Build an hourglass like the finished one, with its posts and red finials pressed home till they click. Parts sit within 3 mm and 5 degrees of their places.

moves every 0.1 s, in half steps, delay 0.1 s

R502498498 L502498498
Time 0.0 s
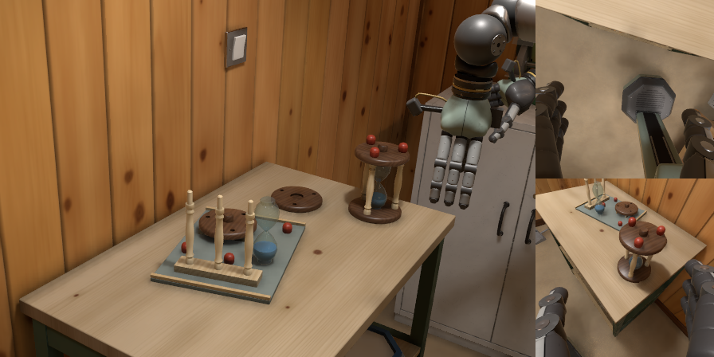C524 R625619615419554477463485592126t500425645i523574647m500574647r477574647e734612675 L585609505501600500534500594126t500576645i523426647m500426647r477426647e645544460

B503502495
L502500498 B511508484
B521516468
B531522453
B538527443
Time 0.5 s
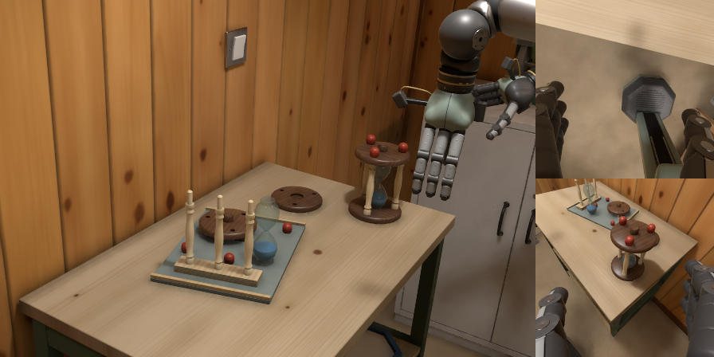C524 R624619621417554484472485595126t500425645i523574647m500574647r477574647e737612670 L574608514500600500543500590126t500576645i523426647m500426647r477426647e629544465

B543530436
B546531431
B545530432
B541528437
B535524446
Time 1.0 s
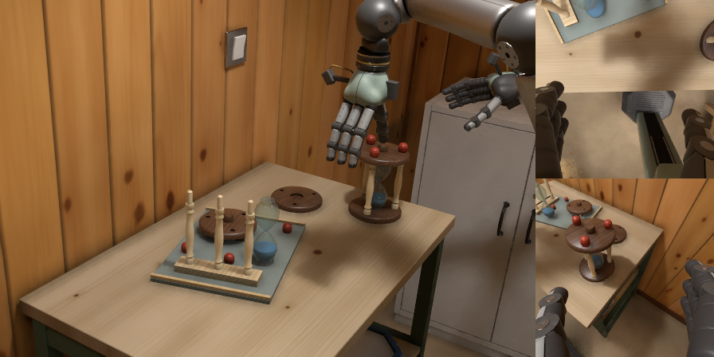C524 R620619637416554505496485599126t500425645i523574647m500574647r477574647e744612657 L546609546501600500564500577126t500576645i523426647m500426647r477426647e588544484

B527519459
B517512474
hold
hold
hold
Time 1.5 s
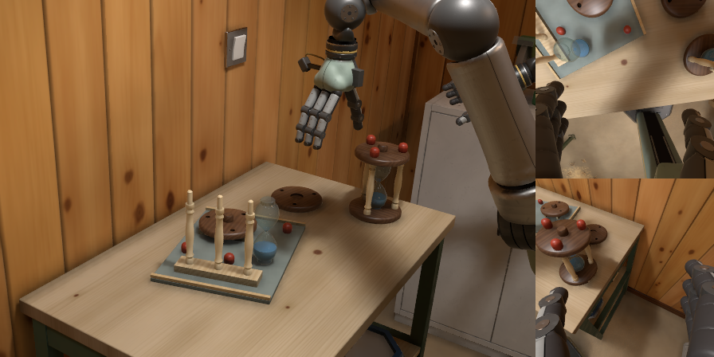C524 R621619643417554512504485599126t500425645i523574647m500574647r477574647e745612652 L539609559501600500570500571126t500576645i523426647m500426647r477426647e576544493

hold
hold
hold
hold
hold
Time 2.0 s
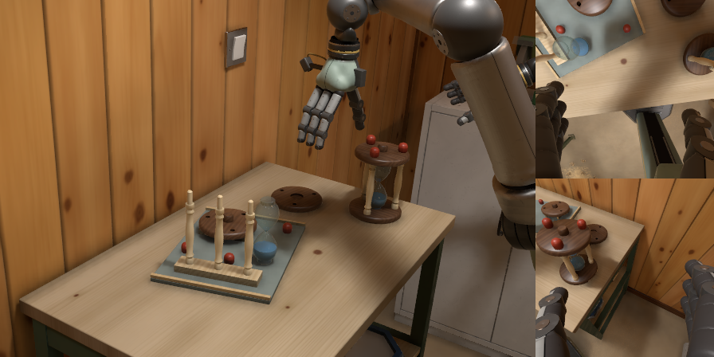C524 R621619643417554512504485599126t500425645i523574647m500574647r477574647e745612652 L539609559501600500570500571126t500576645i523426647m500426647r477426647e576544493

hold
hold
R500498498
R500492498 L500494498
R500482498e498484502 L500482498e498484504
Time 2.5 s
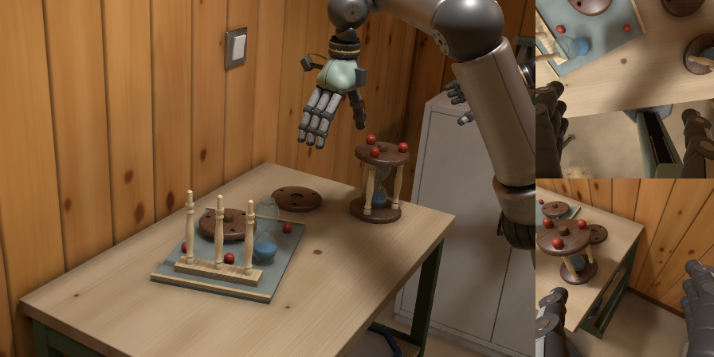C524 R621618643417554512504485599126t500425645i523574647m500574647r477574647e745612652 L539608559501600500570500571126t500576645i523426647m500426647r477426647e576544494

R502470496e500470500 L502470496e496470502
R502462496e500462500 L502462496e498462502
R500452496e496458502 L502454496e502458506
R500446498e492456504 L500448498e507456510
R500452498e494458502 L500454498e504458508
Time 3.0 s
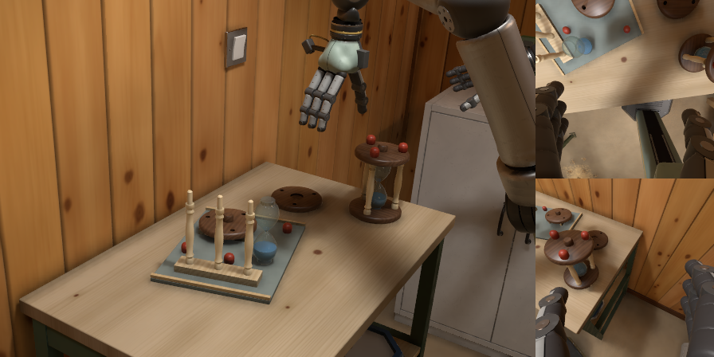C524 R621607643417554512504485599126t500425645i523574647m500574647r477574647e745601653 L539597559500600500570500571126t500576645i523426647m500426647r477426647e577533494

R500458498e498460502 L500458498e500460506
R500458498e498462502 L502460498e498460504
R502458496e498460502 L502458498e498460504
R502460496e500460500 L500460496e496460502
R502458498e500458500 L500460496e496460502
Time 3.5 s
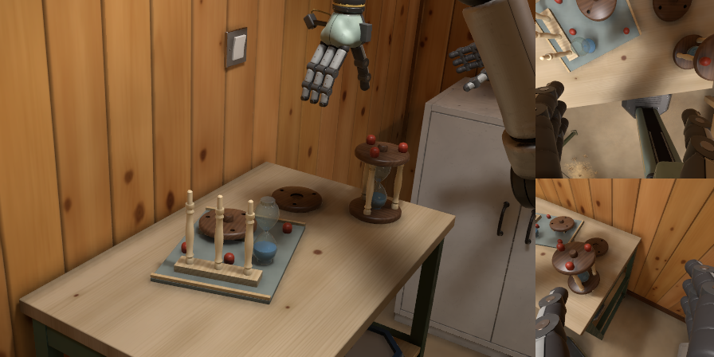C524 R621596643417554512504485599126t500425645i523574647m500574647r477574647e745590653 L540586559500600500570500571126t500576645i523426647m500426647r477426647e577522494

R500458498e498458500 L500458496e498460504
R500456498e496460502 L502456498e500460506
R500458496e496460502 L502458498e500460506
R502458496e498460500 L500460498e498460504
R502458498e498460500 L500460496e498460504
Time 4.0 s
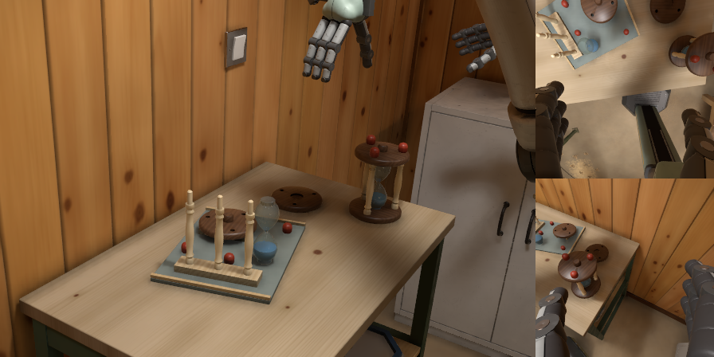C524 R621584643417554512504485599126t500425645i523574647m500574647r477574647e744579653 L539574559501600500570500571126t500576645i523426647m500426647r477426647e577511494

R500458498e498460500 L502460496e498460504
R500458496e498458502 L502458496e498460504
R500460496e498460502 L500460496e498462504
R502462498e498462500 L500462498e496462502
R502470498e504464498 L500470498e490464499
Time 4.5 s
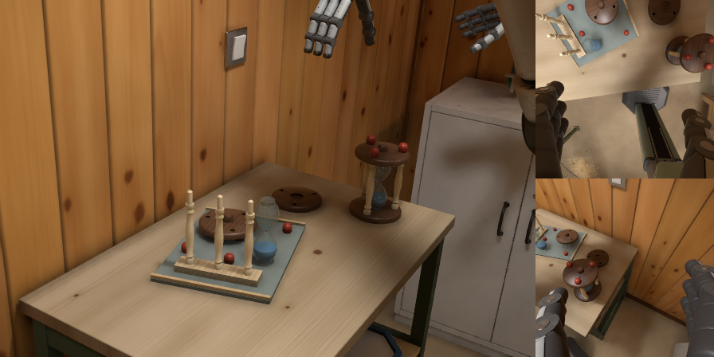C524 R621574643417554512504485599126t500425645i523574647m500574647r477574647e745568653 L539563559500600500570500571126t500576645i523426647m500426647r477426647e577500494

R500480496e504474498 L502482496e490476499
R500490496 Le496490500
hold
hold
hold
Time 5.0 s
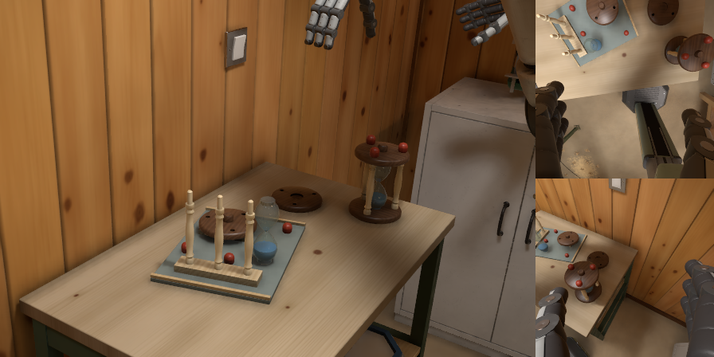C524 R621572643417554512504485599126t500425645i523574647m500574647r477574647e745564652 L539561559501600500570500571126t500576645i523426647m500426647r477426647e576497493

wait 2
Li500495498r500495498
L500498498i500485492r500485492
Li500481490r500481490
Li500478486r500478486
Li500484489r500484489
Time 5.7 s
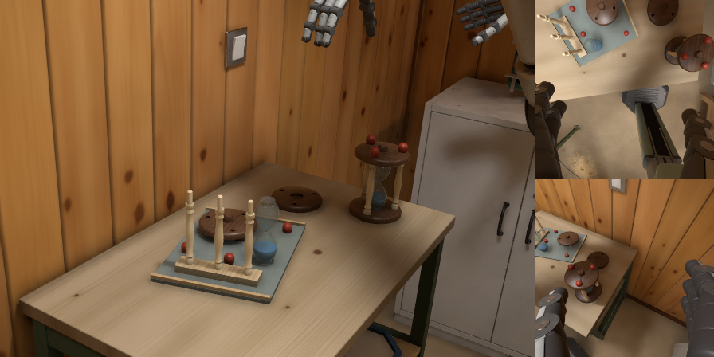C524 R621571643417554512504485599126t500425645i523574647m500574647r477574647e745564652 L539561559501600500570500571126t500576645i523411639m500426647r477411639e576497493

Li500489492r500489492
hold
hold
L485508485502498502500t500498500m500502500
L471520473502496504500t500494500m500506500
